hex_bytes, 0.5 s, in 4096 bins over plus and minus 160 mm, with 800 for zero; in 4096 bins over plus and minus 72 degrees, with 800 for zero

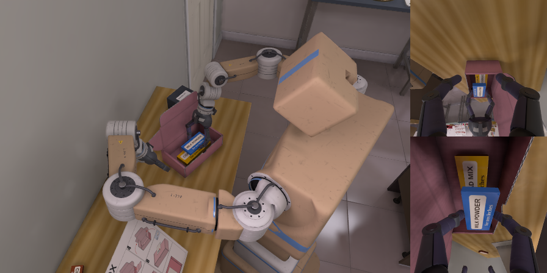R -34 974 790, -24 93 -28, 74 -1 -67, 50, tips 0 -33 146, 0 34 147. L -166 911 638, 27 91 32, -77 0 64, 65, tips 0 41 146, 0 -41 146. Base. Camera 1067, 0 77 64, 100 -1 0

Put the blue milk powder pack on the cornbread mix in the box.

8CB790A29800800800B788008008008008008007F68018038008008007B9800800800800800800800800800
